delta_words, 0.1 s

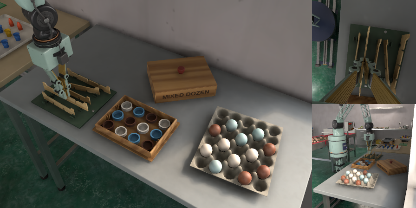R -352 815 841, 0 100 0, 53 0 85, 3. Base. Camera 876, 0 72 69, 100 -1 0

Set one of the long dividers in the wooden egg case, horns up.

R right 18 up 42 near 5 tipaway 0 close 3
